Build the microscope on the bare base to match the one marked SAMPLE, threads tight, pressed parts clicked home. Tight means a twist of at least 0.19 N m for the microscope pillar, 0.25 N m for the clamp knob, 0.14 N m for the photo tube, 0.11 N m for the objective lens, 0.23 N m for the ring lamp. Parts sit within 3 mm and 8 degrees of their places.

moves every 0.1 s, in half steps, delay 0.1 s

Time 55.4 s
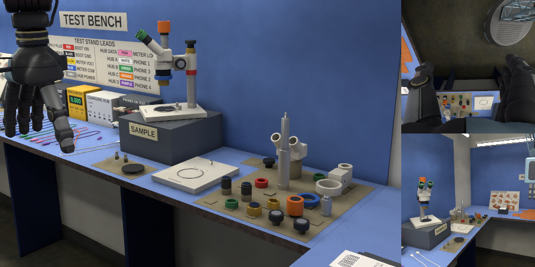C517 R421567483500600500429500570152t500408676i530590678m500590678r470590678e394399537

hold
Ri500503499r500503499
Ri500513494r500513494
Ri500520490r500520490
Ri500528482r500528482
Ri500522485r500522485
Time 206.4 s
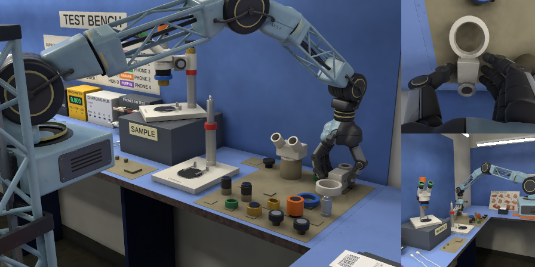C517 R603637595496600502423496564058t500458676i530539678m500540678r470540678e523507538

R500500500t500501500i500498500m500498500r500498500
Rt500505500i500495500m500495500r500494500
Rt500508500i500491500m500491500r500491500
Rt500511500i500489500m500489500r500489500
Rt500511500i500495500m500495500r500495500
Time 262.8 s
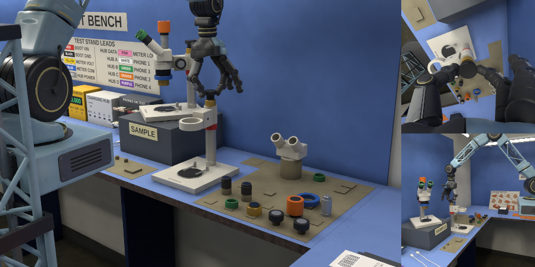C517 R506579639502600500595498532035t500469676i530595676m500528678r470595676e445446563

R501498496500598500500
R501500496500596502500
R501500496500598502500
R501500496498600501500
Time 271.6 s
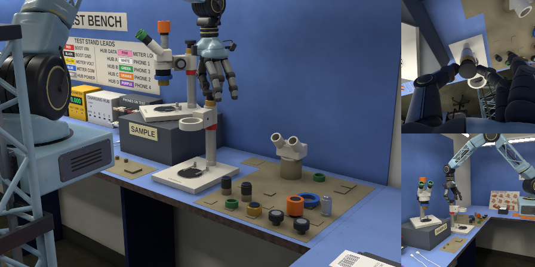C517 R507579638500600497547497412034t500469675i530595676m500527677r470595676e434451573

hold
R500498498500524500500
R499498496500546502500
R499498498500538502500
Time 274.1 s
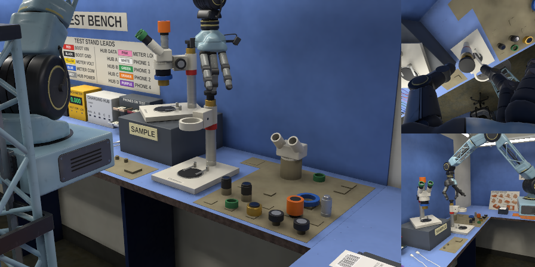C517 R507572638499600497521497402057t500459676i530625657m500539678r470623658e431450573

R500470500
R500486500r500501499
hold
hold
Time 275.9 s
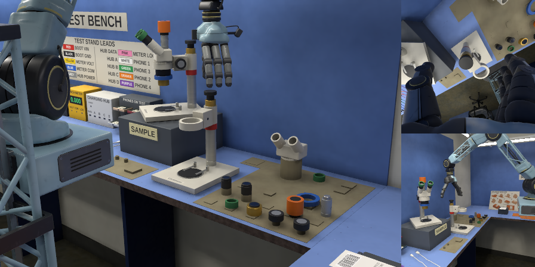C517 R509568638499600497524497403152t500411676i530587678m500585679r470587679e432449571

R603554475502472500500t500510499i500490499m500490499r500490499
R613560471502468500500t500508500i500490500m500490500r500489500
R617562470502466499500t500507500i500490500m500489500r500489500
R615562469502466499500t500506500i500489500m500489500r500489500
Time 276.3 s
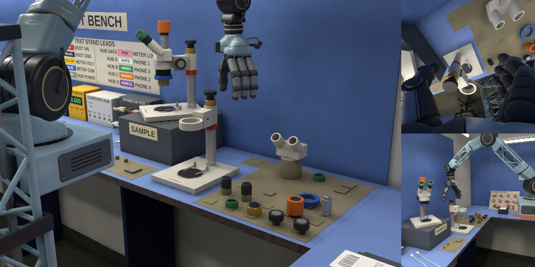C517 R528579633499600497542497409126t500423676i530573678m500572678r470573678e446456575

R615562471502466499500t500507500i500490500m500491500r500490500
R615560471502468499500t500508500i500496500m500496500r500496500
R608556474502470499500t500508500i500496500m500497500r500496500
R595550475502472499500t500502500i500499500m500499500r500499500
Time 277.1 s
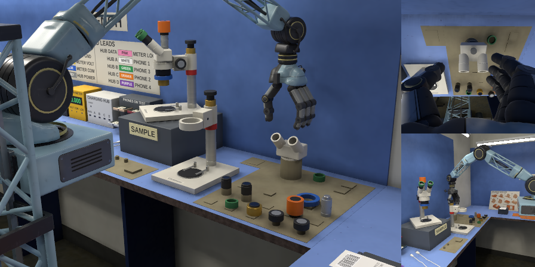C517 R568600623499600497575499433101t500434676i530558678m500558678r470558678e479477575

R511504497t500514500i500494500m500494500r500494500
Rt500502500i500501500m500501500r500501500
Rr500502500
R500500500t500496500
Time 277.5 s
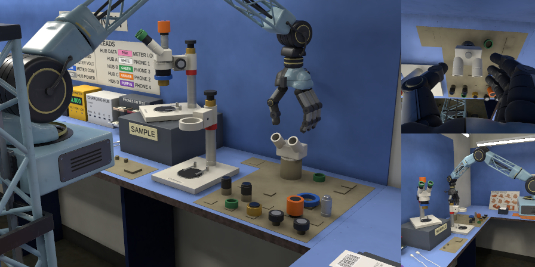C517 R571602622500600498577499436091t500442676i530556678m500556678r470556678e482479574

hold
hold
hold
R500514500
R502530500
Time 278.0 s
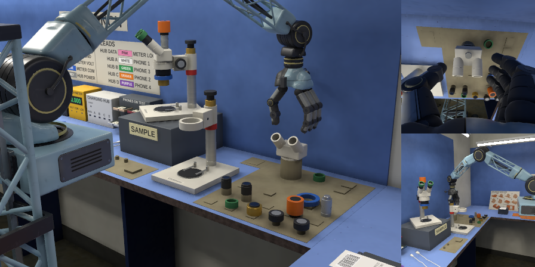C517 R571602622500600498577499436098t500438676i530560678m500559678r470559678e482479574

R504552501
R506564501
R502568499
R502560499
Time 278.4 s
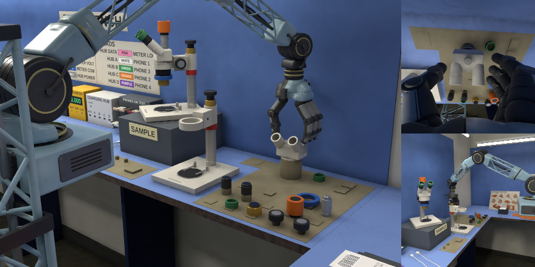C517 R572615622500600498577499436098t500438676i530560678m500559678r470559678e485486577

R500544500
R498528500
hold
R500504500
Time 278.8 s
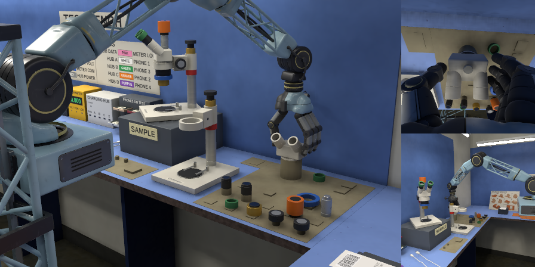C517 R572621622500600498577499436098t500438676i530560678m500559678r470559678e486489578

hold
R500500500t500503500i500498500m500499500r500499500
Rt500507500i500495500m500495500r500495500
Rt500510500i500492500m500492500r500492500
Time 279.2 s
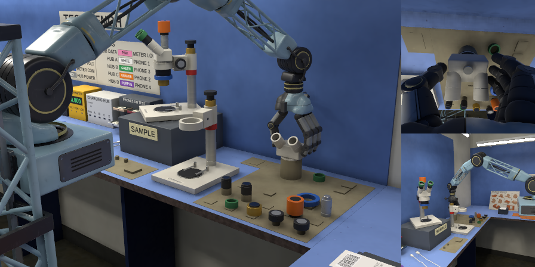C517 R572622622500600498577499436097t500439676i530559678m500559678r470559678e486489578

Rt500510500i500490500m500489500r500489500
Rt500501500i500495500m500490500r500495500
Rt500502500i500499500m500499500r500498500
Rt500514499i500495500m500495500r500493500
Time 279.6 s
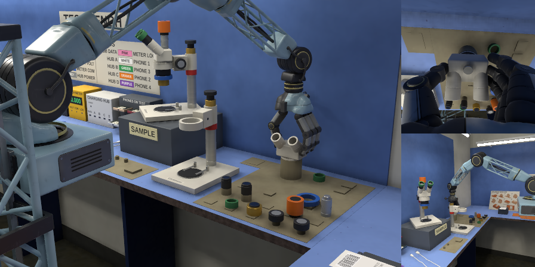C517 R572622622500600498577499436082t500445676i530551678m500550678r470552678e486489578

Rt500526496i500489499m500490499r500488499
Rt500526496i500488499m500489499r500487499
Rt500529495i500483498m500482498r500480498
Rt500529495i500482498r500479498
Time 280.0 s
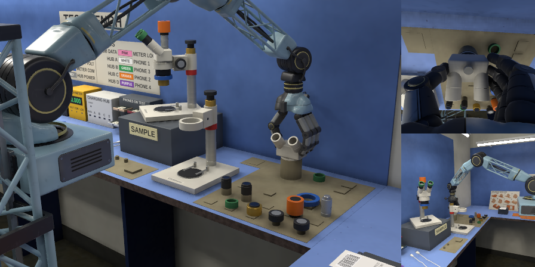C517 R572622623500600498577499436078t500448676i530549678m500549678r470551678e486489578

hold
Ri500484498
R500496498
R500484498
R500464498
R500432500
R498410501
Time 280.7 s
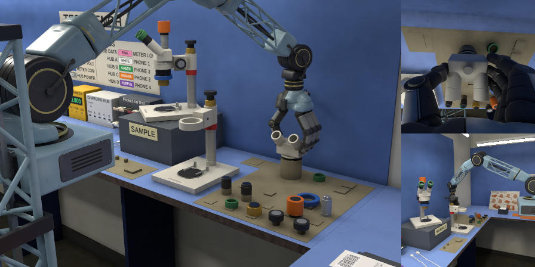C517 R572618622500600498577499436078t500448676i530548678m500549678r470551678e486488577

R498402500
R499418498500494500500
R495446488498476500500
R487474478498456500500
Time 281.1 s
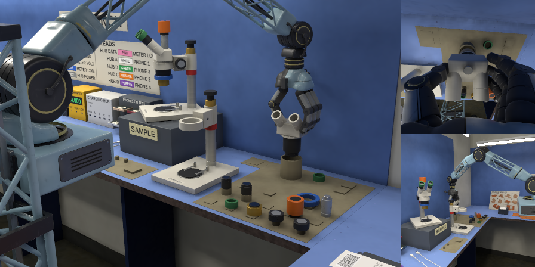C517 R572602622501600499579499438078t500448676i530548678m500549678r470551678e482479574

R478492464500434502500
R476498457500418502500
R473502450500408500500
R471504451500406500500
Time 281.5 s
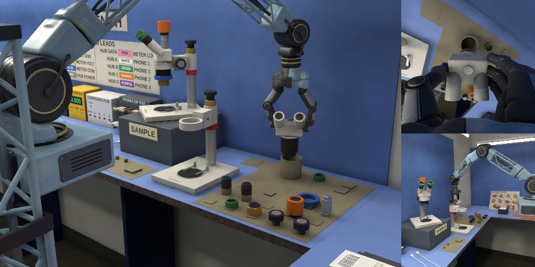C517 R568601615501600499599499483078t500448676i530548678m500549678r470551678e482472567

R471502451500406502500
R473502452500406502500
R473502452500406500500
R471502451500406500500
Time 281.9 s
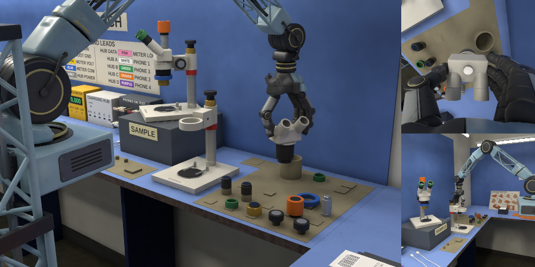C517 R562603605501600501587499549078t500448676i530548678m500549678r470551678e485464555

R471502451500406500500
R473502452500408502500
R473502452498408501500
R473502452500406500500
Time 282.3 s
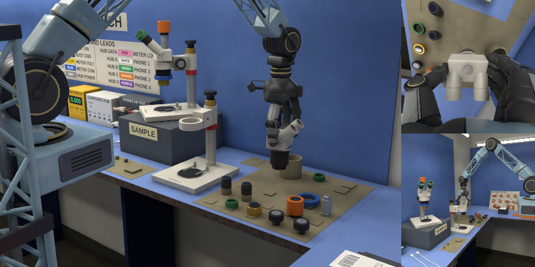C517 R557605595499600502538499592078t500448676i530548678m500549678r470551678e488458543

R471504451500406500500
R473504450500406502500
R473502452500406502500
R473502452500408500500
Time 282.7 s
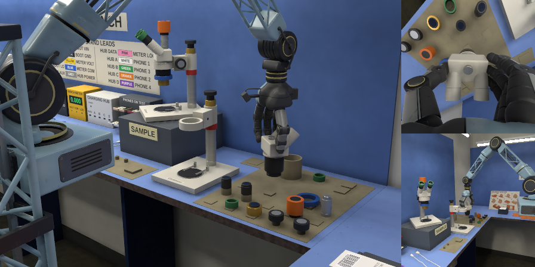C517 R551607585498600502472498596078t500448676i530548678m500549678r470551678e491455530

R473502452500408500500
R473504452500406500500
R472504454500406500500
R471504453500408500500
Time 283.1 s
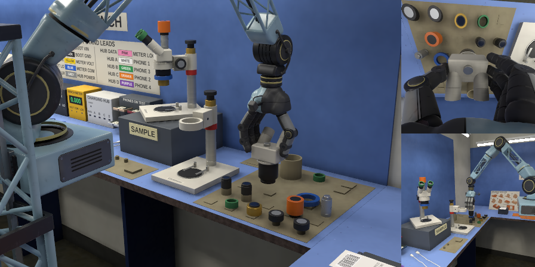C517 R545609574496600500414497551078t500448676i530548678m500549678r470551678e495454515

R471502453498408500500
R472504454498408501500
R476502457500414502500
R477502459500424502500
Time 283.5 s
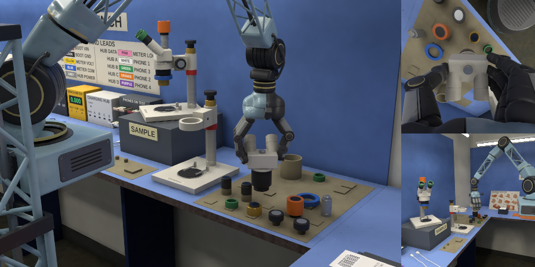C517 R540610566496600498400496495078t500448676i530548678m500549678r470551678e496453507

R482500466500438500500
R484500475500452500500
R489498485500468500500
R494496490500480502500
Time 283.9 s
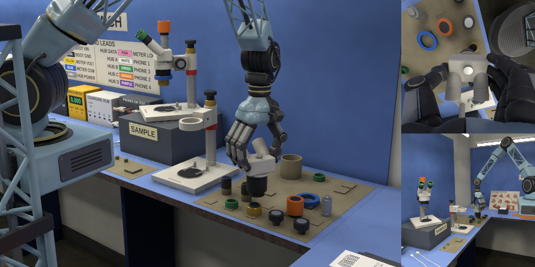C517 R536611560497600497411496455078t500448676i530548678m500549678r470551678e497453499

R497496497
R499496498502498500500
hold
hold
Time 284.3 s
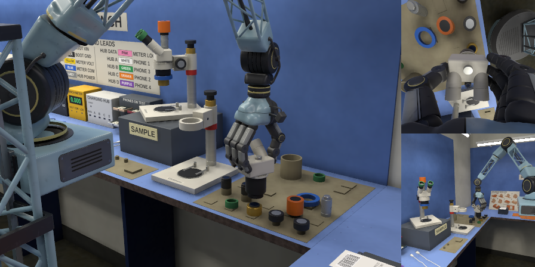C517 R536611559497600497414496450078t500448676i530548678m500549678r470551678e498454497

R498494500500500500500
hold
hold
hold
R498498493
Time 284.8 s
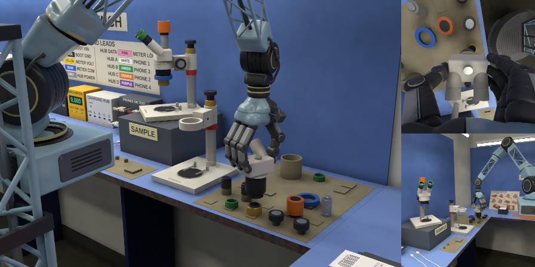C517 R536611559497600497414496449078t500448676i530548678m500549678r470551678e497453497

R495500486
R492504473
R491504469
R492508475
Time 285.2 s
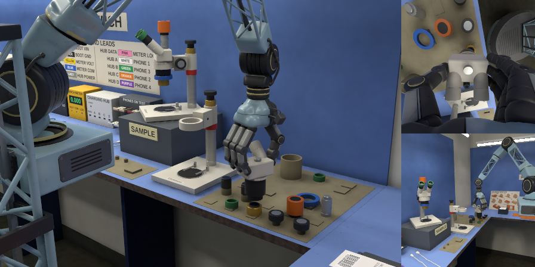C517 R535612556497600497414496450078t500448676i530548678m500549678r470551678e497453496

R497508489
R500504498498500500500
hold
R498496501
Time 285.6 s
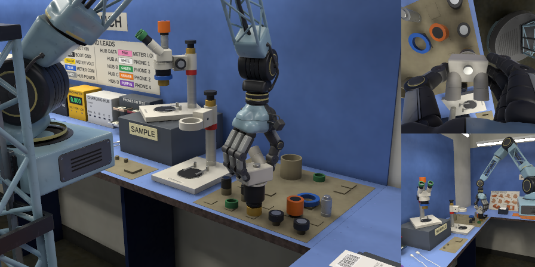C517 R534615553497600497414496450078t500448676i530548678m500549678r470551678e497453495

hold
R498496500
R498496500
R499496498
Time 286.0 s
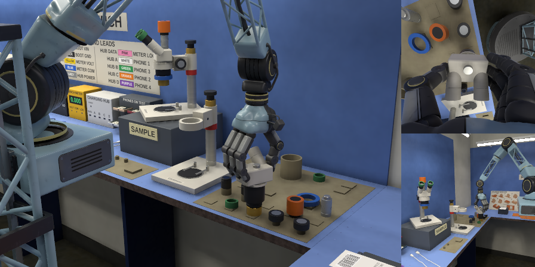C517 R534615553497600496414496450078t500448676i530548678m500549678r470551678e497454496

hold
R500496498
R502496500
R500500500
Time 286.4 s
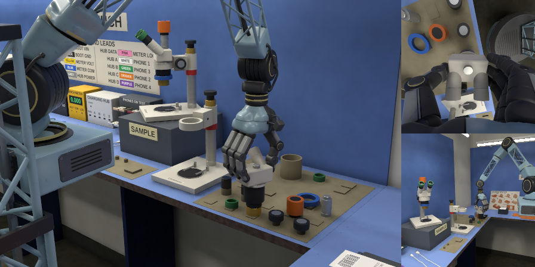C517 R534615553497600497414496450078t500448676i530548678m500549678r470551678e498454496

R500502502
hold
hold
hold
R498502500500544498500
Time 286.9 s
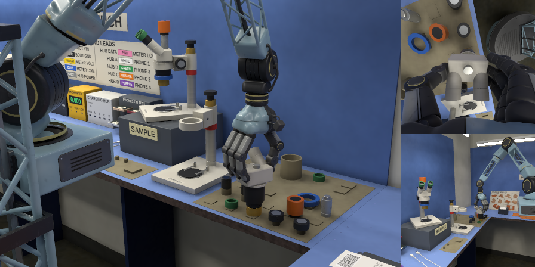C517 R534615553497600496414495450078t500448676i530548678m500549678r470551678e498454496

R498502500500588498500
R498502501500612498500
R500502500500614498500
R500502500500616498500
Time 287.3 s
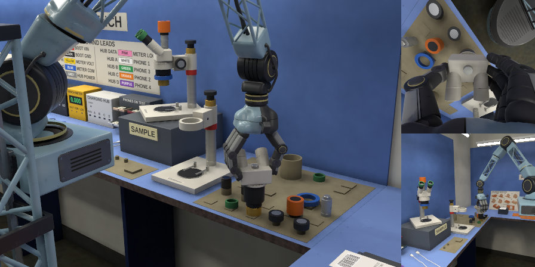C517 R534615553497600497400497496078t500448676i530548678m500549678r470550678e495451502

R500502502500618498500
R500502502500618498500
R500502500500618498500
R500502500500620498500
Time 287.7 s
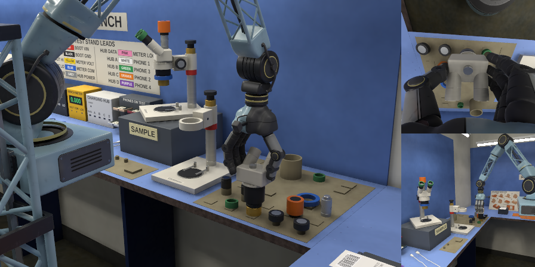C517 R534615553497600499430498571078t500448676i530548678m500549678r470550678e490448511

R501502502500620498500
R502502500500620498500
R502502500500618498500
R500502500500618498500
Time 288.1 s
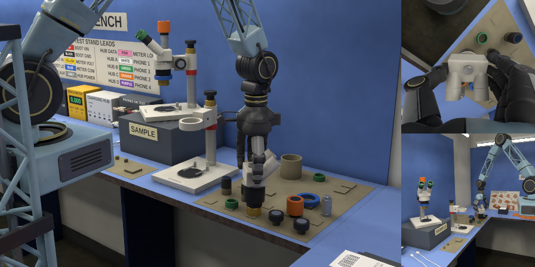C517 R534615553498600500507500600078t500448676i530548678m500549678r470550678e484447521

R502502500500618498500e472502561
R502502500500618498500
R502502499500618498500
R502502499500618498500
